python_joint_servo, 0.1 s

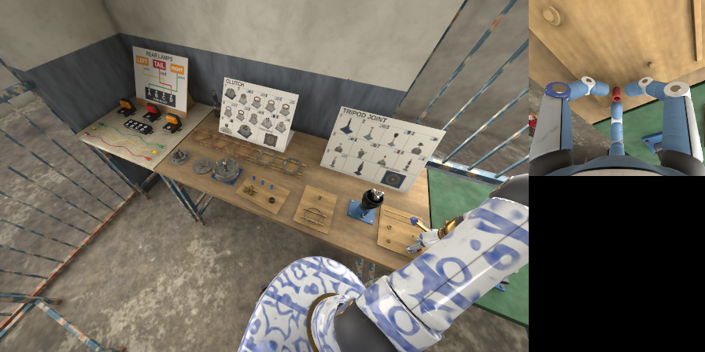R joints 28 48 -9 102 13 30 14, 441 -273 815, 1 -1 -100, 50 -86 1, 25, tips 0 -21 133, 18 10 132, -18 10 132. Torso joints 568. Base. Camera 7 182 1583, 54 25 -81, 42 -91 0
arm.servo_j([0.492, 0.838, -0.164, 1.788, 0.234, 0.523, 0.239])
arm.gripper.move(0.025)
arm.move_thumb(0.000, -0.021, 0.133)
arm.move_index(0.018, 0.010, 0.132)
arm.move_middle(-0.018, 0.010, 0.132)
torso.move(0.568)
base.move(0.000, 0.000, 0.000)

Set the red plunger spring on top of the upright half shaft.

arm.servo_j([0.494, 0.838, -0.162, 1.789, 0.231, 0.522, 0.232])
arm.gripper.move(0.018)
arm.move_thumb(0.000, -0.016, 0.133)
arm.move_index(0.014, 0.008, 0.133)
arm.move_middle(-0.014, 0.008, 0.133)
